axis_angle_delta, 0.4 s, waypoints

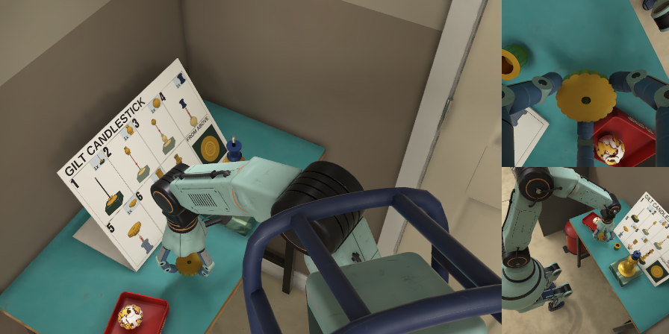R 418 -76 78, 0 0 -100, -36 93 0, 53, tips 0 -34 146, 30 17 146, -30 18 146. Base. Camera 1 430 1144, 30 -57 -76, -89 -47 0

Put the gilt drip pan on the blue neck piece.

position: 0.3 -6.6 14.6; rotation: 0.00 0.04 -1.00 11.6; gripper: 3.8; thumb: 0.0 1.2 -0.4; index: -1.5 -0.9 -0.5; middle: 1.5 -0.9 -0.5
base: 0.0 0.0 0.0
